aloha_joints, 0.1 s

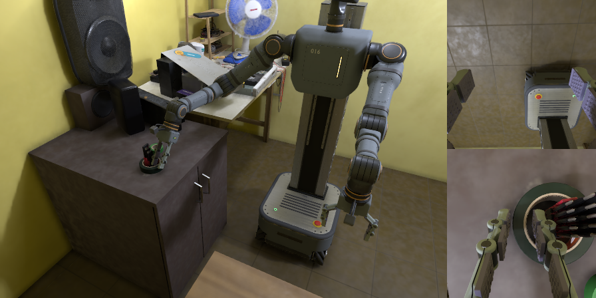R joints 10 47 82 44 -60 5, 582 -513 728, 56 -10 -82, -18 -98 0, 27. L joints 50 0 54 0 -104 0, 641 216 760, 0 0 -100, 0 -100 0, 106. Torso joints 585. Camera 1325 172 1446, -74 -38 -56, -46 89 -1
[0.880, 0.000, 0.938, 0.000, -1.816, -0.001, 1.00, 0.166, 0.828, 1.439, 0.761, -1.043, 0.094, 0.25, 0.585]

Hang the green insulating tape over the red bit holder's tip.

[0.879, 0.001, 0.939, 0.000, -1.816, -0.001, 1.00, 0.177, 0.930, 1.534, 0.831, -1.125, 0.163, 0.25, 0.585]
